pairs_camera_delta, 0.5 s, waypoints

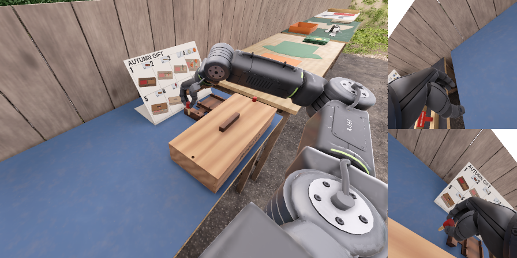R -17 -91 569, -4 71 71, -69 -53 49, 10, tips 13 29 103, 20 52 105, 5 51 104, -9 36 47, -18 35 43. L -498 366 64, 0 73 68, 89 31 -33, 44, tips 13 -11 105, 17 -67 105, 3 -68 105, -11 -68 102, -24 -70 92. Base. Head -40 43. Camera 504, 0 -73 -68

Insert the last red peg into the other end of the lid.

R: position x=+1 y=+0 z=-2 grip=-10 thumb thumb_x=+2 thumb_y=+16 thumb_z=-6 index index_x=-2 index_y=-11 index_z=-4 middle middle_x=+0 middle_y=-7 middle_z=-3 ring ring_x=+0 ring_y=+0 ring_z=+0 little little_x=+1 little_y=-1 little_z=+1 | L: position x=+1 y=+1 z=-1 grip=+1 thumb thumb_x=+0 thumb_y=+0 thumb_z=+0 index index_x=+0 index_y=+0 index_z=+0 middle middle_x=+0 middle_y=+0 middle_z=+0 ring ring_x=+0 ring_y=+0 ring_z=+0 little little_x=+0 little_y=+0 little_z=+0 | base forward=-120 left=+0 turn_left=+0.1
